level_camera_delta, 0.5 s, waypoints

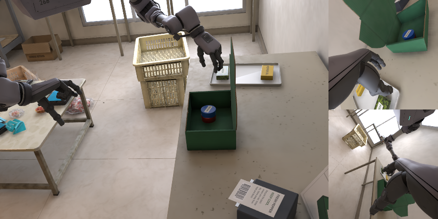R -363 498 838, 54 83 11, 28 -31 91, 96, tips 15 -13 123, 26 104 125, 5 106 125, -11 40 66, -27 37 60. L 116 598 1204, 10 99 9, -63 0 78, 60, tips 15 -9 125, 24 -84 125, 5 -84 126, -11 -40 67, -27 -38 59. Base. Camera 1512, -7 54 84, 99 13 0

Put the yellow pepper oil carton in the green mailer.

R501500499500500500500t500501501i500501500m500499500r500500500l500500500 L693526559500449499500t500500500i500500500m500500500r500500500l500500500 B500500500
